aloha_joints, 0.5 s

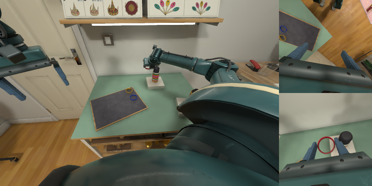R joints 65 72 -66 90 44 -58 -123, 584 -528 1010, 65 -36 -67, -48 -88 -1, 58. L joints 109 18 -87 80 -74 102 -115, 478 49 1150, 0 0 -100, 0 100 0, 110. Torso joints 419. Base. Head -38 43. Camera 94 -51 1352, 57 -45 -68, -62 -79 0
[1.897, 0.311, -1.511, 1.397, -1.288, 1.777, -2.015, 1.00, 1.127, 1.264, -1.152, 1.575, 0.772, -1.008, -2.149, 0.53, 0.419, 0.000, 0.000, 0.000, -0.668, 0.751]

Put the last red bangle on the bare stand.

[1.899, 0.310, -1.509, 1.394, -1.286, 1.780, -2.016, 1.00, 1.189, 1.323, -1.227, 1.422, 0.836, -0.929, -2.201, 0.49, 0.417, 0.000, 0.000, 0.000, -0.667, 0.750]
